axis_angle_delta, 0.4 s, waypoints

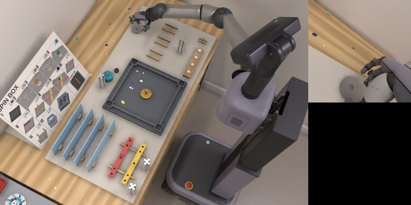R 646 -316 46, 4 19 -98, 97 -25 0, 37, tips 12 6 95, 13 74 96, 5 36 62, -8 34 55. Base. Camera 174 701 1608, 13 -40 -91, -90 -43 6

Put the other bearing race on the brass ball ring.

position: 0.7 -0.7 -3.7; rotation: -0.40 -0.29 -0.87 1.4; gripper: 3.7; thumb: 0.0 0.0 0.0; index: 0.0 0.0 0.1; middle: 0.0 0.0 -0.1; ring: 0.0 0.0 -0.1
base: 0.0 0.0 0.0
